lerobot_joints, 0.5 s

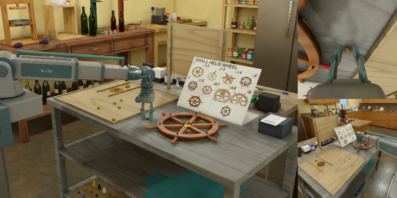R joints 29 82 101 101 0 -82 -48, 624 -318 20, 0 0 -100, -32 95 0, 31. Torso joints 606. Camera -557 -1486 703, 67 66 -33, 70 -72 0
{"j1.pos": 29.0, "j2.pos": 82.3, "j3.pos": 100.8, "j4.pos": 100.8, "j5.pos": 0.1, "j6.pos": -82.3, "j7.pos": -47.8, "grip.pos": 32, "t1.pos": 606.0}

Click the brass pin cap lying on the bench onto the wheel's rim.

{"j1.pos": 29.0, "j2.pos": 82.0, "j3.pos": 101.1, "j4.pos": 101.1, "j5.pos": 0.1, "j6.pos": -82.0, "j7.pos": -47.8, "grip.pos": 7, "t1.pos": 606.1}
